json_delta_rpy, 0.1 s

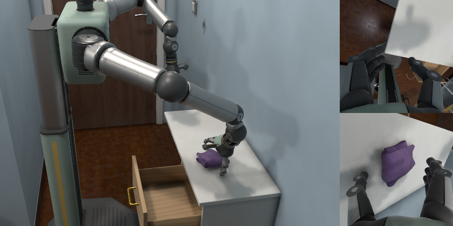R 562 -263 876, -11 53 -84, -18 82 54, 126, tips 0 -76 143, 23 74 147, 0 74 146, -23 74 147. L 442 217 941, 7 -20 -98, 33 -92 21, 52, tips 0 36 145, 23 -34 146, 0 -34 147, -23 -34 147. Base. Camera 193 -1502 1805, 12 86 -50, 99 -12 3

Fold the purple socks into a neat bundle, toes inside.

{"right": {"position": {"x": 0.6, "y": -2.8, "z": 7.8}, "rotation": {"roll": -0.7, "pitch": -0.1, "yaw": -1.5}}, "left": {"position": {"x": 0.4, "y": -0.3, "z": -0.1}}}
